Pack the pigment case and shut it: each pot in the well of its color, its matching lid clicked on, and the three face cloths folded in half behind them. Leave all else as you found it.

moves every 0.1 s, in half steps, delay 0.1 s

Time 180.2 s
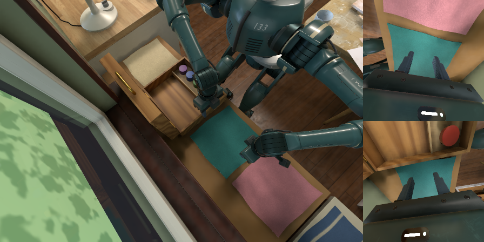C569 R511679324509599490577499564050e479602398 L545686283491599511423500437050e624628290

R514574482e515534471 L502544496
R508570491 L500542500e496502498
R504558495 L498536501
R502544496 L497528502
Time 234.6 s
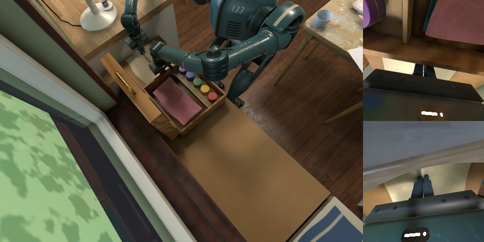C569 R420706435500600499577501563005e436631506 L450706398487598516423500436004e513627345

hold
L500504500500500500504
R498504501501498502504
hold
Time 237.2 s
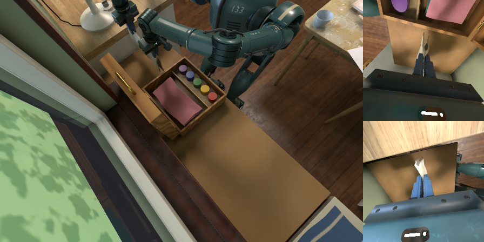C569 R420666435500600500577500564005e438621507 L450667398487598516423500436005e519609346

R498456501 L500458500
R498476501 L500476500
R500492500
hold
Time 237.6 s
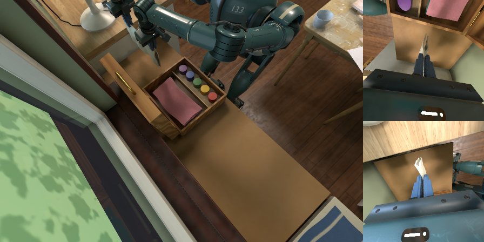C569 R419657435500600500577500563005e439618506 L450657398487598516423500436005e520605347

hold
hold
hold
hold
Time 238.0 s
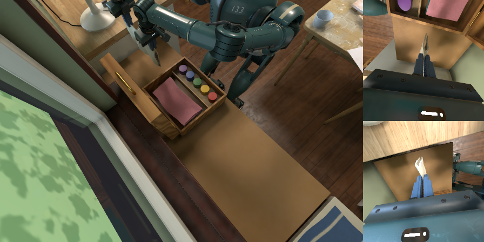C569 R420657435500600500577500564005e439618506 L450657398487598516423500436005e520605347

hold
hold
hold
hold
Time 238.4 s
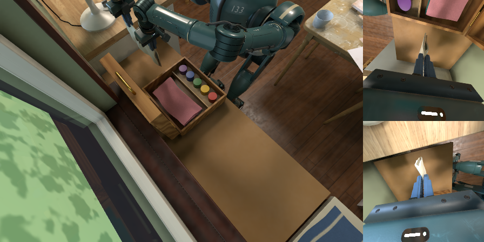C569 R420657435500600500577500564005e439618506 L450657398487598516423500436005e520605347

hold
hold
R504500492 L504500492498500501500
R508500481 L508500481
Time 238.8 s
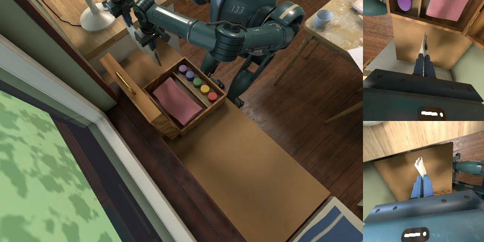C569 R420657435500600500577500564005e439618506 L450657398487598516423500436005e520605347

R514500472500500503500e497484482 L514500469498500501500
R516500465498500504500 L518500464497500502500
R520500457495500504500 L521500459498500504500
R523502450495500504500 L524500452498500504500
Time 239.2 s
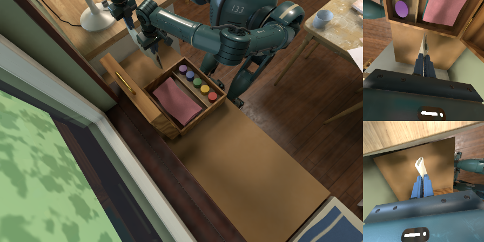C569 R422657430498600499577502564005e438615502 L452657392485598515423498436005e524604342

R526500442496500505500 L528500444495500504500e542490463
R530500437496500505500 L531500439495500504500e548490464
R532500436496500505500 L532500436495500504500
R530500437494500505500e497478450 L532500436495500504500
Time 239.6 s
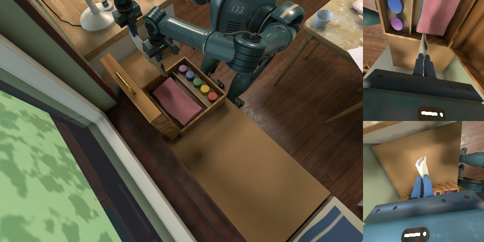C569 R428657417495600497577506563005e436612493 L458657380482598512423494436005e533603334

R530500437494500505500e500476450 L530498437494500505500
R532500436495498506500 L530500437495500506500
R530500434496498505500 L532502436496500505500
R530500434495500504500 L532500436495500504500
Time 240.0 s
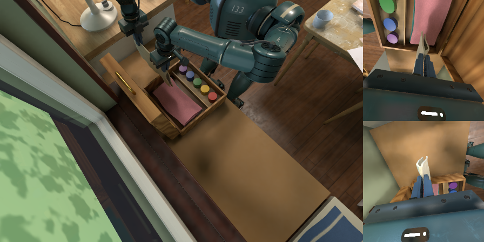C569 R435657403491599493577511563005e435607481 L465657366478597509423489437005e543603325

R529500435494500505500 L532500436495500504500
R529500435495500506500 L532500436495500504500
R532500436495500506500e514482439 L532500436496500505500
R532500436494500505500 L530500437495500506500
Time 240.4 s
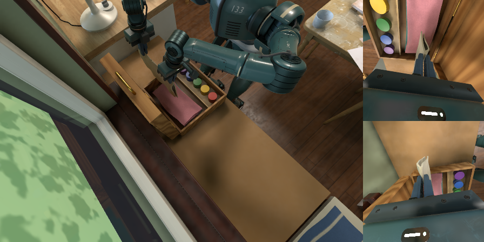C569 R441657389488599490576516563005e436605468 L471657352475597506424484437005e555606319

R530498434494500505500 L530500437494500505500
R529500435495500506500 L530502437495500504500
R525504433495500506500 L528504434496500505500e549512488
R520510434495500506500 L520510434495500506500
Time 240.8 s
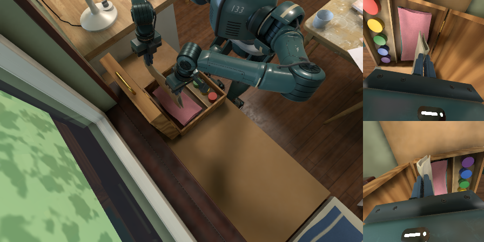C569 R448657375484598487575521562005e440602455 L478657338471596503424479438005e566609314

R501520442492500509500 L499518443490500510500
R483530450488500511500 L481530452488500511500
R476536465488498511500 L475536467490500510500
R477536477492498509500 L477536477493498508500
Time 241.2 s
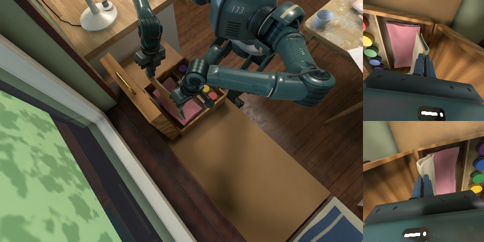C569 R448661362478596482574529561005e443604444 L478661325465594498426471439005e572613312

R485538486496500505500e498510491 L486538488496498505500
R490538493 L492538493
R495532496498500501500 L496532495
R497526500 L497524500
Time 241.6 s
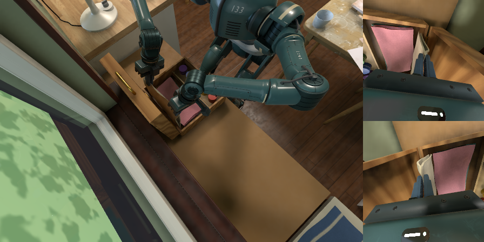C569 R445669358474594479573534560005e442607442 L475670322461592495428466440005e571616311

R500516500 L500514500
hold
L500500500
hold
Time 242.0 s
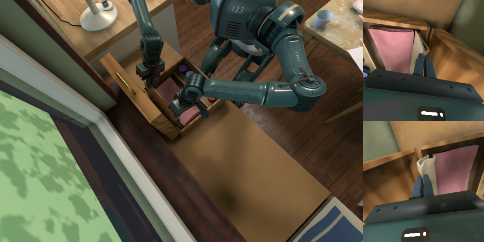C569 R444673358474594478572534560005e442609441 L475673321461592494428466440005e570618311

hold
hold
hold
hold
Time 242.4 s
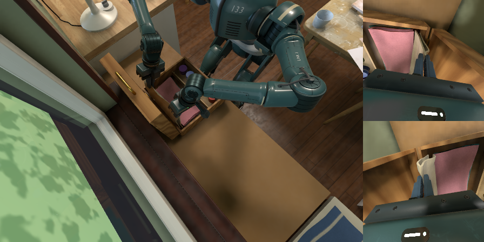C569 R444673358474594478572534560005e442609441 L475673321461592495428466440004e570618311

hold
hold
hold
R509506508 L509508508
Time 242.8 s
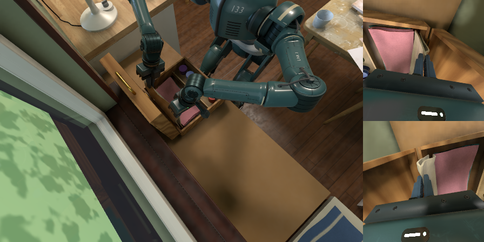C569 R444673358474594478572534560005e442609441 L475673321461592495428466440004e570618311

R518514517 L516514515
R522518519 L522518519
R522520519 L525520519501502502500
R522522519 L525522519
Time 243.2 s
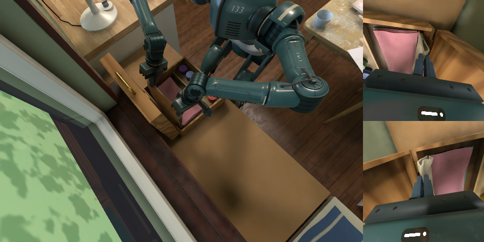C569 R447676361473594478572534560005e441609443 L478676324461592494428466440004e572619310

R523522520 L522522519500500500500
R523524520 L522524519e514500499
R522526519 L523526520
R522526519 L522524519
